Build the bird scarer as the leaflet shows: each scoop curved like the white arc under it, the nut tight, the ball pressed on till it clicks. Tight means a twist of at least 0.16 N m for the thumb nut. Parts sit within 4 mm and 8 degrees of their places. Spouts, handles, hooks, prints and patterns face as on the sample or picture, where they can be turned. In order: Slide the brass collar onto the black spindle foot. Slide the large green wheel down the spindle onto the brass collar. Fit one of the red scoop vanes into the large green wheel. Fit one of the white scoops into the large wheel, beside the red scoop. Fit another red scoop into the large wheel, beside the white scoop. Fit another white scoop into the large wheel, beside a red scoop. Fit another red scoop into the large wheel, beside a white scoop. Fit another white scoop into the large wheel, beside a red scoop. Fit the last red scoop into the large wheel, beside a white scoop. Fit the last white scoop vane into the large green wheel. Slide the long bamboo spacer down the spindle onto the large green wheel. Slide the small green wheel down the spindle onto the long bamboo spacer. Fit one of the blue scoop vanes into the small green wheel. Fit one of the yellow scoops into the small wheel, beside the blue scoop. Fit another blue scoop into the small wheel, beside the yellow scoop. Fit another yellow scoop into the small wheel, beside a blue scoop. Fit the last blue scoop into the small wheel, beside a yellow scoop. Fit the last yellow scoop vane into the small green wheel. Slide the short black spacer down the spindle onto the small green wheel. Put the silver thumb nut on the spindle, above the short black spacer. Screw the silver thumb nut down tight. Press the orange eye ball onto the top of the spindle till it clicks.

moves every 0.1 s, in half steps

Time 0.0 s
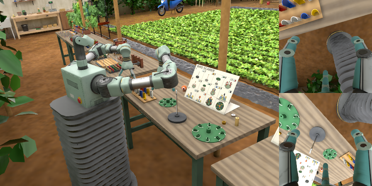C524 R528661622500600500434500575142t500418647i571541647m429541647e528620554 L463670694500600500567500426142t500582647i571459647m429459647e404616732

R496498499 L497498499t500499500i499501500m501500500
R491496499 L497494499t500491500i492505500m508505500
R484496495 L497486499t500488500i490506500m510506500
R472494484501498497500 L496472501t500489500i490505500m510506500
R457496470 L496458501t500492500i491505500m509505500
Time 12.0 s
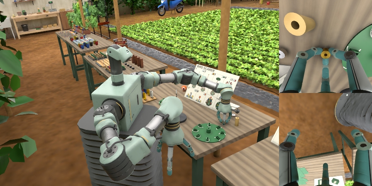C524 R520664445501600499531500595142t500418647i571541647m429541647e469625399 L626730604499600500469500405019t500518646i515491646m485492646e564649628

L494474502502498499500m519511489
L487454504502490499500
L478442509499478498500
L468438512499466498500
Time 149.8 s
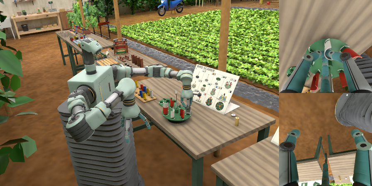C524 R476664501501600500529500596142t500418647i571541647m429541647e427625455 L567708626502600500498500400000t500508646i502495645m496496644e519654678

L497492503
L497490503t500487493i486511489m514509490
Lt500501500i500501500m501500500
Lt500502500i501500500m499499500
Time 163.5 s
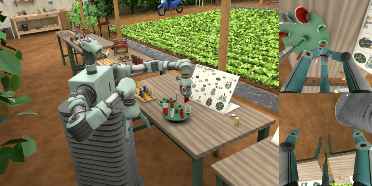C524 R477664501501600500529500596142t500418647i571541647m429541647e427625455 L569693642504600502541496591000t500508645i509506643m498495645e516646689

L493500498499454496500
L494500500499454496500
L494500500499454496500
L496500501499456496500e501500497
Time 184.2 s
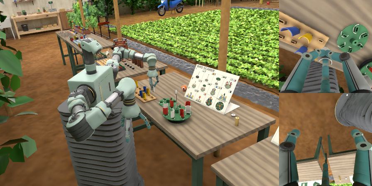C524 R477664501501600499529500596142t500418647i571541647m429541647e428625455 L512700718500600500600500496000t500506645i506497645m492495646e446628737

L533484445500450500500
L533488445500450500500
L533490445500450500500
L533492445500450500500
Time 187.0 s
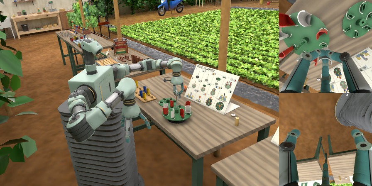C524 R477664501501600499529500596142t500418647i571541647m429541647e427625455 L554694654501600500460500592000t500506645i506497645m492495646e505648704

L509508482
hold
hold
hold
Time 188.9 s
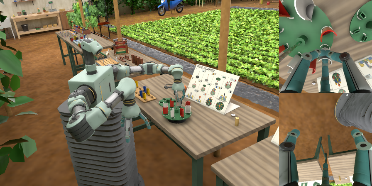C524 R477664501501600500529500596142t500418647i571541647m429541647e427625455 L556706652502600501453500588000t500506645i506497645m492494646e506655702

L498528501
L498528501
L499524503
hold
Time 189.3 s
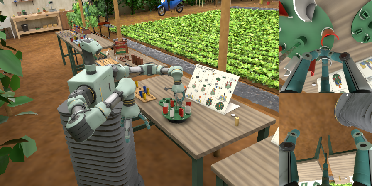C524 R476664501501600500529500596142t500418647i571541647m429541647e427625455 L556708652503600501453501588000t500506645i506497645m493494645e505657702

Lt500484490m523511485
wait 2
L497508503
L497502503
L499496503m522511485
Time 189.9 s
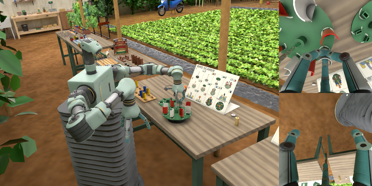C524 R476664501501600500529500596142t500418647i571541647m429541647e427625455 L556708652503600501453500588000t500506645i506497645m493494646e505656702

L499490503t500487492i483509488m517509489
Lt500496498i494503497m506503497
Lt500501500i501500500m499500500
Lt500502500i501499500m499499500
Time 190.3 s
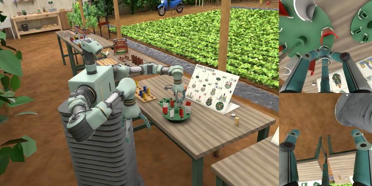C524 R477664501501600500529500596142t500418647i571541647m429541647e427625455 L556707652502600501453500588003t500507646i508496646m491493646e506656702

Lt500503499i502499499m498499499
L498496501t500504499i503498499m497498499
L498496501t500505501i505497500m495499500
Lt500505502i505496501
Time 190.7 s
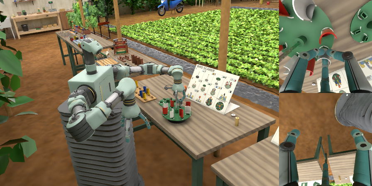C524 R477664501501600500529500596142t500418647i571541647m429541647e427625455 L556707652502600501453500588011t500512645i512494645m487492646e505656702

L498496501t500504501i503497501m498500501
L498490501t500503501i501499501
L498480501
L503466497
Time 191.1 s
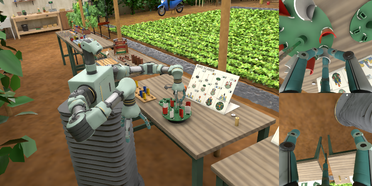C524 R477664501501600500529500596142t500418647i571541647m429541647e427625455 L556705652502600501453500588016t500516647i514492646m486492646e506655702

L511454494
L530448488499500503500
L547450483
L556450478497500503500
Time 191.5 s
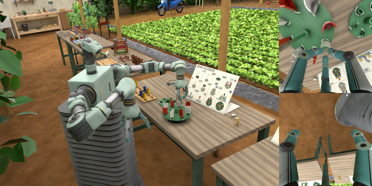C524 R476664501501600499529500596142t500418647i571541647m429541647e427625455 L561697650501600501453500588016t500516647i514492647m486492646e509651699

L554454478
L541460484
L527472491500500500500
L513484496
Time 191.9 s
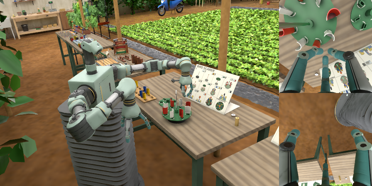C524 R477664501501600500529500596142t500418647i571541647m429541647e427625455 L568691647500600500453500588016t500516647i514492647m486492646e514646692

hold
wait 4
L496498501
hold
hold
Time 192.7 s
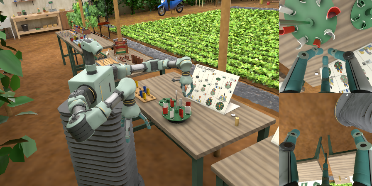C524 R477664501501600500529500596142t500418647i571541647m429541647e427625455 L569691647500600500453500588016t500516647i514492647m486492646e515646691

hold
hold
B504499500
B512496500
B521493500
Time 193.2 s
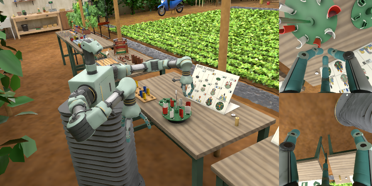C524 R478664500501600499529500596142t500418647i571541647m429541647e429625454 L570691647501600499453501588016t500516647i514492647m486492646e516646690

B530491500
B537488500
B544486500
B549484500
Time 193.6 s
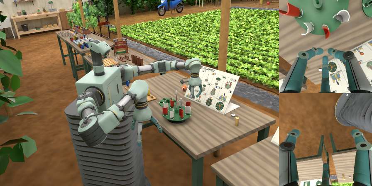C524 R493664490500600499529500596142t500418647i571541647m429541647e441625446 L585691637500600500453500588016t500516647i514492647m486492646e528646681

B554483499
B556482499
B557482500
B557482500
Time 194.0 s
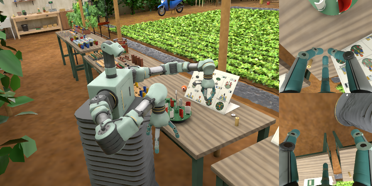C524 R512664476500600500529500596142t500418647i571541647m429541647e460625432 L604691623500600500453500588016t500516647i514492647m486492646e548646668

B556482500
B553483499
B549485500
B543487500
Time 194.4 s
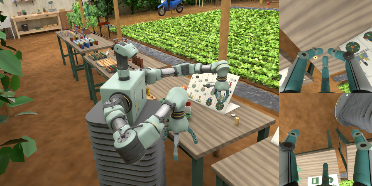C524 R530664464500600500529500596142t500418647i571541647m429541647e478625419 L623691610500600500453500588016t500516647i514492647m486492646e566646655

B536489500
B528491499
B520494500
B511496500
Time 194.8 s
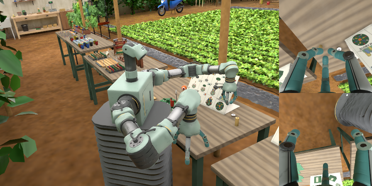C524 R539664457500600500529500596142t500418647i571541647m429541647e489625412 L632691604500600500453500588016t500516647i514492647m486492646e577646648

hold
hold
hold
hold
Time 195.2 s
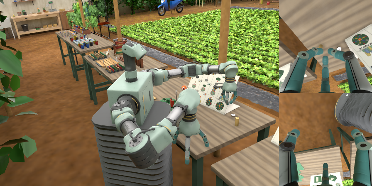C524 R538664458501600499529500596142t500418647i571541647m429541647e489625411 L631691604500600500453500588016t500516647i514492647m486492646e577646648

hold
hold
hold
hold
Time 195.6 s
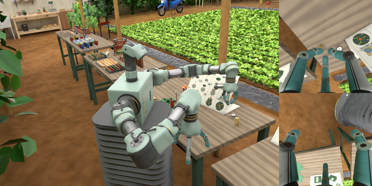C524 R539664457500600500529500596142t500418647i571541647m429541647e490625411 L632691603500600500453500588016t500516647i514492647m486492646e578646647

hold
L505504496
L518512490t500504500i504498500m497498500
L537528477t500513500i511494500m489494500
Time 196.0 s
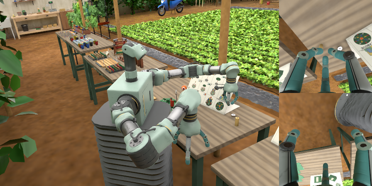C524 R539664457501600499529500596142t500418647i571541647m429541647e490625411 L634693603500600500453500588019t500518647i515492646m485491646e578646646

L551540471i511493500
L556544467e531506429
L553544468
L539544477
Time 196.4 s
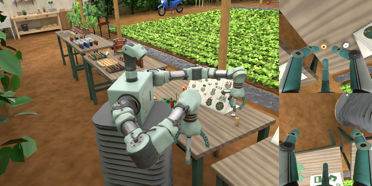C524 R539664457501600500529500596142t500418647i571541647m429541647e490625411 L643700597500600500453500588041t500529647i525485647m476486646e583647636

L524550484
L511548494
L504538499
L500522500
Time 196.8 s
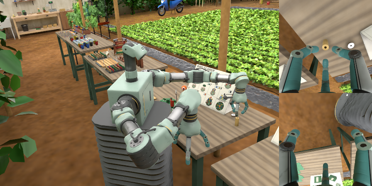C524 R539664457501600500529500596142t500418647i571541647m429541647e490625411 L646708596500600500453500588042t500529647i525485647m475486647e584651631

hold
hold
hold
L496498501
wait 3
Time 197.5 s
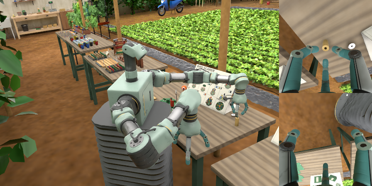C524 R539664457501600500529500596142t500418647i571541647m429541647e490625411 L646709596500600500453500588042t500529647i525485647m475486647e584652631

L496506501
L497516503
L497532503
L499540503t500495500i497502500m503502500
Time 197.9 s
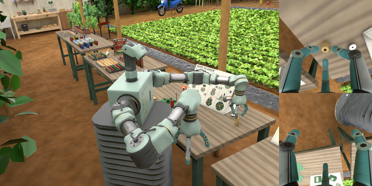C524 R539664457501600500529500596142t500418647i571541647m429541647e490625411 L645713596500600500453500588042t500529647i525485647m475486647e584654631

L498540501i496503500m504502500
L498530501500500500500t500494500m504502500
R498498501 L496518501t500495500i496503500m504502500
Lt500495500i496502500m504503500
